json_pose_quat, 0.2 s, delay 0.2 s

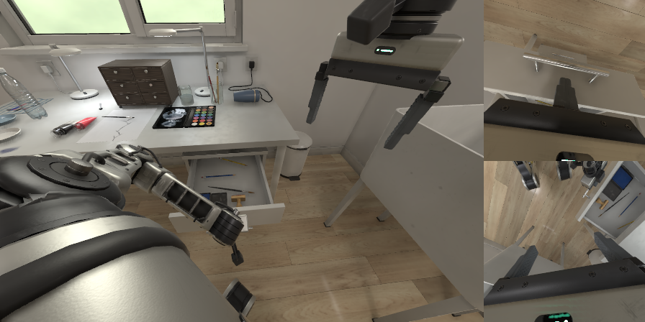R 398 66 473, 0 0 -100, 0 100 0, 110. L 291 260 70, 36 35 -87, -71 71 0, 0. Camera 105 53 608, 58 47 -67, 63 -78 0
{"right": {"position": [0.398, 0.066, 0.473], "rotation": [0.000, 0.000, 1.000, 0.000], "gripper": 0.110}, "left": {"position": [0.291, 0.260, 0.070], "rotation": [0.240, -0.369, 0.893, 0.099], "gripper": 0.000}}

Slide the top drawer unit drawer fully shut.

{"left": {"position": [0.292, 0.262, 0.066], "rotation": [0.239, -0.369, 0.893, 0.098]}}
